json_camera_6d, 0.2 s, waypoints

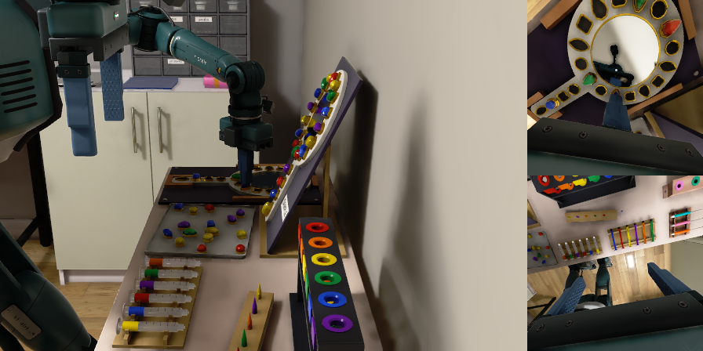R -164 -51 612, -1 94 35, 1 35 -94, 110. L -37 4 1265, 0 94 35, 71 25 -66, 0. Base. Camera 1290, 1 -94 -35
{"right": {"position": [-0.164, -0.051, 0.612], "rotation": [1.000, 0.003, 0.010, 0.008, 0.354, -0.935], "gripper": 0.110}, "left": {"position": [-0.037, 0.004, 1.265], "rotation": [0.704, -0.246, 0.666, 0.710, 0.249, -0.659], "gripper": 0.000}, "base": [0.000, 0.000, 0.000]}

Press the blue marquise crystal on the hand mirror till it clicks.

{"right": {"position": [-0.163, -0.052, 0.612], "rotation": [1.000, 0.003, 0.010, 0.008, 0.353, -0.936], "gripper": 0.110}, "left": {"position": [-0.037, -0.001, 1.263], "rotation": [0.704, -0.244, 0.667, 0.710, 0.251, -0.658], "gripper": 0.000}, "base": [0.000, 0.000, 0.000]}
